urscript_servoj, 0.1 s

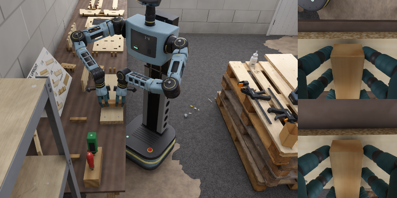R joints 78 34 -99 102 -96 72 30, 414 -70 69, -9 12 -99, -78 -63 0, 40, tips 18 -28 132, 19 28 132, -19 26 132, -19 -28 132. L joints 67 26 -93 114 -120 80 129, 358 0 67, 9 -12 -99, 78 62 0, 33, tips 19 25 130, 19 -25 131, -19 -24 131, -19 25 131. Torso joints 731. Base. Camera 1245 798 1105, -64 -42 -65, -58 82 5
servoj([1.3643, 0.5880, -1.7362, 1.7801, -1.6752, 1.2560, 0.5164]) # right
rq_move(163) # right
set_thumb([0.018, -0.028, 0.132]) # right
set_index([0.019, 0.028, 0.132]) # right
set_middle([-0.019, 0.026, 0.132]) # right
set_ring([-0.019, -0.028, 0.132]) # right
servoj([1.1636, 0.4470, -1.6301, 1.9945, -2.1029, 1.3926, 2.2582]) # left
rq_move(180) # left
set_thumb([0.019, 0.025, 0.130]) # left
set_index([0.019, -0.025, 0.131]) # left
set_middle([-0.019, -0.024, 0.131]) # left
set_ring([-0.019, 0.025, 0.131]) # left
set_torso([0.731])
set_base([0.000, 0.000, 0.0000])

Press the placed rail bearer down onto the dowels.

servoj([1.3642, 0.5889, -1.7366, 1.7815, -1.6758, 1.2557, 0.5171]) # right
rq_move(215) # right
set_thumb([0.018, -0.015, 0.128]) # right
set_index([0.019, 0.010, 0.126]) # right
set_middle([-0.019, 0.007, 0.125]) # right
set_ring([-0.019, -0.010, 0.126]) # right
servoj([1.1646, 0.4457, -1.6295, 1.9959, -2.1018, 1.3957, 2.2608]) # left
rq_move(214) # left
set_thumb([0.019, -0.005, 0.117]) # left
set_index([0.019, 0.017, 0.107]) # left
set_middle([-0.019, 0.017, 0.107]) # left
set_ring([-0.019, -0.017, 0.107]) # left
